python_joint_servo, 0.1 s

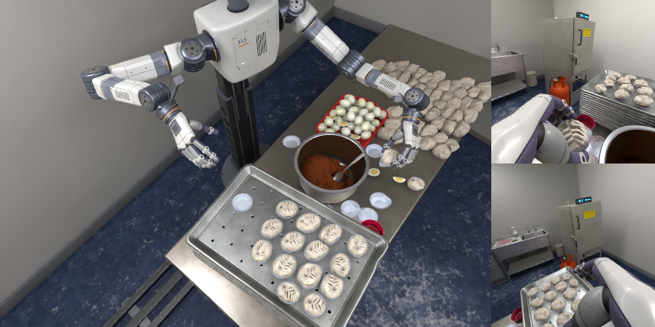R joints 62 101 -41 123 -92 43 -106, 498 -368 526, 44 60 -67, 87 -48 14, 96, tips 15 -12 123, 21 106 124, 4 106 125, -13 107 122, -28 104 102. L joints 49 22 -16 57 77 -67 -11, 717 185 248, -7 -67 -74, -94 29 -17, 52, tips 15 -13 124, 21 -80 126, 4 -82 126, -12 -76 122, -28 -77 109. Torso joints 855. Base. Camera 1105 -549 1330, -51 23 -83, 53 84 -10
right.servo_j([1.079, 1.763, -0.718, 2.139, -1.600, 0.754, -1.848])
right.gripper.move(0.096)
right.move_thumb(0.015, -0.012, 0.123)
right.move_index(0.021, 0.106, 0.124)
right.move_middle(0.004, 0.106, 0.125)
right.move_ring(-0.013, 0.107, 0.122)
right.move_little(-0.028, 0.104, 0.102)
left.servo_j([0.853, 0.392, -0.285, 1.002, 1.350, -1.161, -0.185])
left.gripper.move(0.052)
left.move_thumb(0.015, -0.013, 0.124)
left.move_index(0.021, -0.080, 0.126)
left.move_middle(0.004, -0.082, 0.126)
left.move_ring(-0.012, -0.076, 0.122)
left.move_little(-0.028, -0.077, 0.109)
torso.move(0.855)
base.move(0.000, 0.000, 0.000)

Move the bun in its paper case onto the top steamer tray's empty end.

right.servo_j([1.080, 1.764, -0.718, 2.139, -1.597, 0.754, -1.851])
left.servo_j([0.851, 0.394, -0.285, 1.008, 1.348, -1.159, -0.181])
left.gripper.move(0.049)
left.move_thumb(0.015, -0.016, 0.124)
left.move_middle(0.004, -0.081, 0.126)
left.move_ring(-0.013, -0.076, 0.122)
left.move_little(-0.028, -0.078, 0.109)
base.move(-0.001, 0.005, -0.115)
